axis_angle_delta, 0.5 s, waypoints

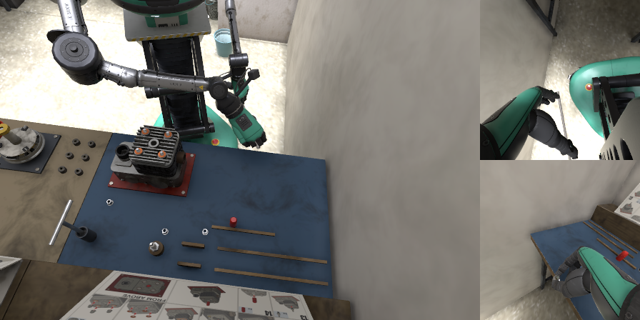R 456 227 836, -13 40 -91, 95 31 0, 1, tips 15 35 125, 16 58 126, 6 44 69, -10 41 61, -21 40 55. L 73 213 636, -60 -27 -76, -63 -43 65, 96, tips 15 12 123, 21 -106 124, 4 -106 125, -13 -107 122, -28 -104 102. Base. Camera 884 17 1522, -46 16 -87, 23 97 6

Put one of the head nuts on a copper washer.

right position: 3.0 -11.8 8.2; rotation: 0.11 -0.11 0.99 9.3; gripper: 0.0; thumb: 0.0 0.7 -0.2; index: 0.1 -0.7 -0.2; middle: 0.0 0.0 -0.1; ring: 0.0 0.0 0.0; little: 0.0 0.0 0.0
left position: 0.0 0.0 0.0
